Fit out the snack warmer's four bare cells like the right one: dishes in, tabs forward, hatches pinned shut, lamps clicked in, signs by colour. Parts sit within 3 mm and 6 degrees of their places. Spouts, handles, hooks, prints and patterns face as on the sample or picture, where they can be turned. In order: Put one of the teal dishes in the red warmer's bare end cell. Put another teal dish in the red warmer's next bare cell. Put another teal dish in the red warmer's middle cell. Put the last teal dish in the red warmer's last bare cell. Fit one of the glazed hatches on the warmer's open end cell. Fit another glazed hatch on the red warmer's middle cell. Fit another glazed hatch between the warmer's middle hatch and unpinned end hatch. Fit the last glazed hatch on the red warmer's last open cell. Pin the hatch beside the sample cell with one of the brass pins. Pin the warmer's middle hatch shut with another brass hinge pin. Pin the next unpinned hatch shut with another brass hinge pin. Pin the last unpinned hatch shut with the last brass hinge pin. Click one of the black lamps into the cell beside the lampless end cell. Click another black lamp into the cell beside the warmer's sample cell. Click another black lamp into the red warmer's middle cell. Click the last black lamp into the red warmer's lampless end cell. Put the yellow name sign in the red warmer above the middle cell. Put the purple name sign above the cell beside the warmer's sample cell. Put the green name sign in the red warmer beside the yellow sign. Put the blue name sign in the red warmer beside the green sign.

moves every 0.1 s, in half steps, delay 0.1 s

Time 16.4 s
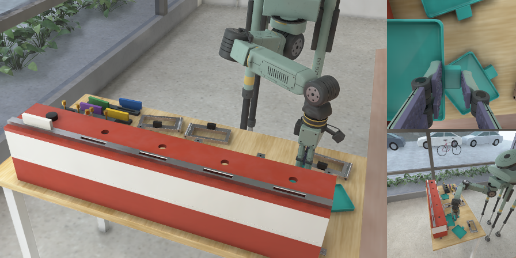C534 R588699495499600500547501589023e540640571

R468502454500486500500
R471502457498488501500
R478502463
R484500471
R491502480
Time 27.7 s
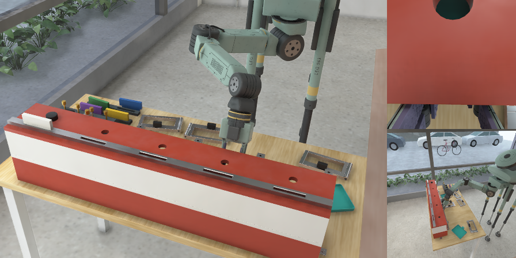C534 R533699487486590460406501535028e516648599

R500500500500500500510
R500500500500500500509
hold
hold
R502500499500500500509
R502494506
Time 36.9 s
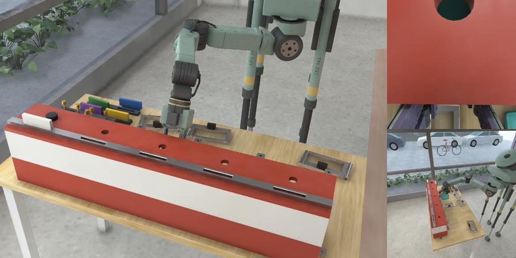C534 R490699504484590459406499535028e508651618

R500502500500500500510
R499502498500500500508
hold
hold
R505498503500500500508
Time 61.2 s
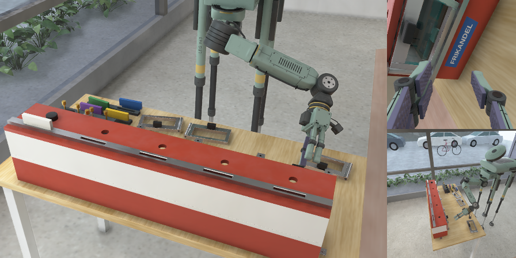C534 R592697501472557423478574563050e529637581

R538530545575462505500
R538530546574458501500
R540530546572454495500
R538530546570452490500
R538528546568448484500
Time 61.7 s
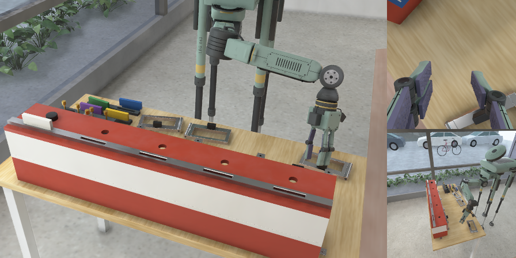C534 R602704512492595469448523582050e530642579

R539528548565448479500
R538528546561448474500
R535524543554454472500
R529520537544460473500
R521514527531472477500
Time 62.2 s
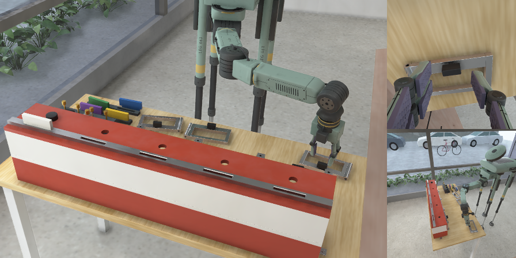C534 R612711524514596524418498557050e540657576

R514508517520482485500
R506504506510492492500
hold
R500500500
hold
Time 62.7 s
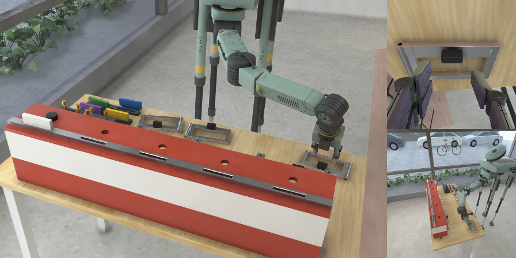C534 R614712527520590538412500547050e547663575

R500502500
R500510500
R501520502
R501532502498498501500
R499542503
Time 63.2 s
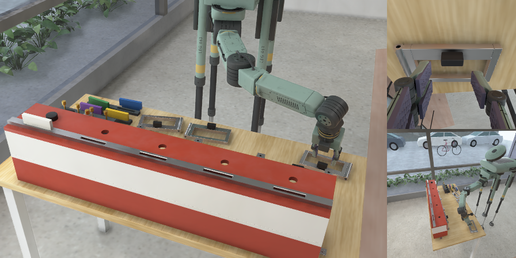C534 R614715527520591538412500547050e546663575

R498538501
R500528500500500500471
R500514500
R500506500
hold
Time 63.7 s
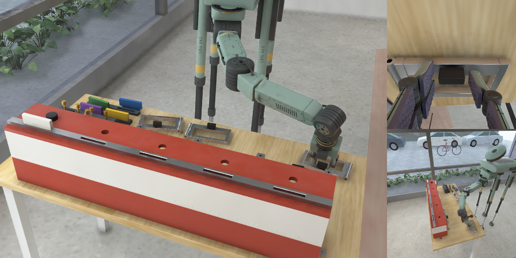C534 R614722528519591537411500546040e546667575

hold
hold
R498486501
R492472501496500501500
R465458501487500504500
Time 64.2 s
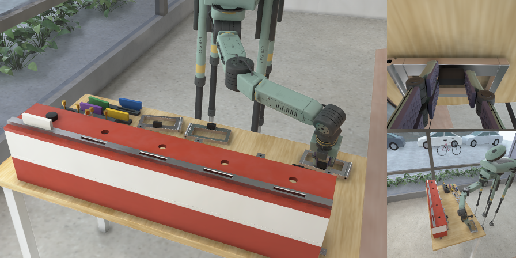C534 R614721528519591537411500546032e546667575

R433452501476500510500
R401454501464498514500e373442516
R380456501457498518500
R368460503454498519500
R365460504452496520500
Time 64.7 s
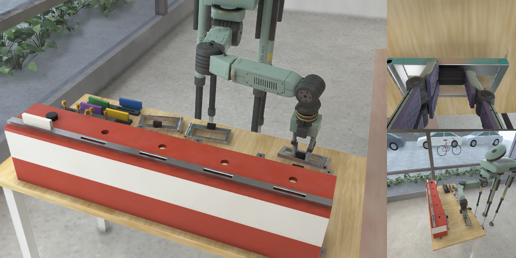C534 R592710528507599508411503545032e520655578

R365462504451496522500
R369462505452496522500
R369462505453498524500
R367462503453498524500
R367462503453498524500e407488589
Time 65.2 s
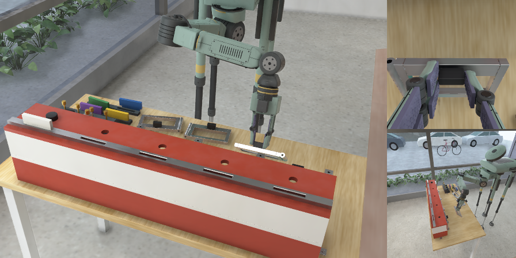C534 R557700529488592464409505541032e489639596

R365460504451498522500e408512593
R367460503451498522500e417506601
R368460503451498524500e430494607
R370460500453500524500e437500609
R379464497457500522500
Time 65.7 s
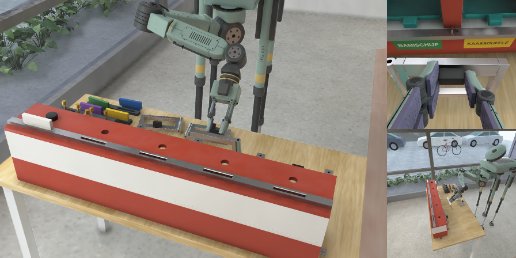C534 R522690530473564428407503537032e467637622

R394472490462500519500
R413478486470500516500
R441486481480500511500
R464494480489500506500
R485498486
